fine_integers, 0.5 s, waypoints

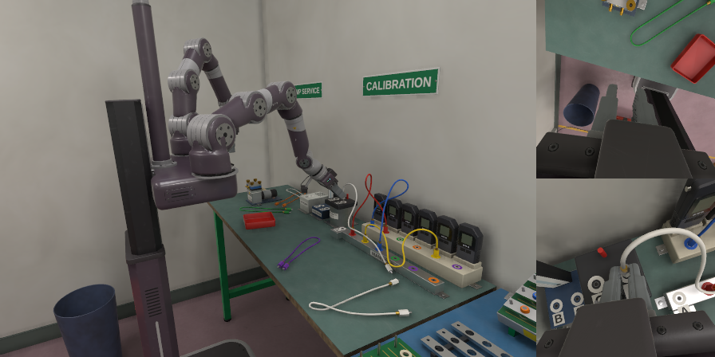R 610 -39 139, 67 -14 -73, -18 -98 3, 12. L 294 397 303, 0 0 -100, 10 -99 0, 23. Base. Camera -150 -1020 533, 40 88 -25, 91 -42 -5
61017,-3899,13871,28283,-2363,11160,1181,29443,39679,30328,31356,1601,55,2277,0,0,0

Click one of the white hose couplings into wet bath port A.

61029,-3930,12855,28302,-2363,11093,0,29464,39699,30315,31359,1602,59,2277,5,0,1
